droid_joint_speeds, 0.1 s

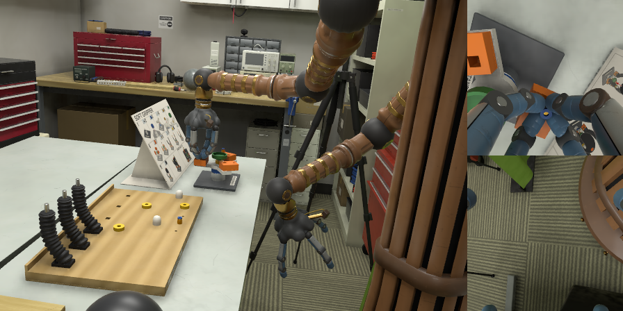R joints 4 36 -106 79 35 -103 -6, 360 16 620, 5 -52 -85, -13 84 -52, 195, tips 0 -110 179, 109 0 179, 0 109 179, -109 0 179. L joints -40 60 82 74 -59 -89 -90, 777 218 860, 0 0 -100, -54 84 0, 8, tips 0 14 178, 13 0 178, 0 -13 177, -15 1 178. Torso joints 413. Base. Camera -601 907 1311, 82 -50 -28, -50 -86 7

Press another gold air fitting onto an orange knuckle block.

[0.00, 0.00, 0.00, -0.01, 0.00, 0.00, 0.00, 0.00, 0.000, 0.000, 0.000, 0.000, 0.000, 0.000, 0.000, 0.000, 0.000, 0.000, 0.000, 0.000, 0.01, -0.02, 0.00, -0.03, 0.02, 0.02, 0.01, 1.00, 0.000, 0.000, 0.000, 0.000, 0.000, 0.000, 0.000, 0.000, 0.000, 0.000, 0.000, 0.000, 0.000, 0.000, 0.000, 0.00]
